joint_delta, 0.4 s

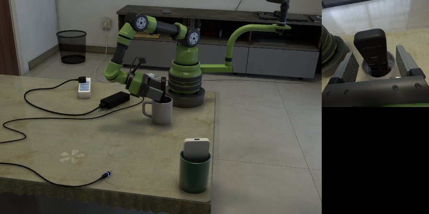R joints 58 66 90 -109 -109 49, 204 -127 586, 10 94 -33, 99 -10 0, 75. Camera 1408 -227 1077, -90 8 -42, 8 100 3

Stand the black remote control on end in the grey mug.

R557522297618237731500
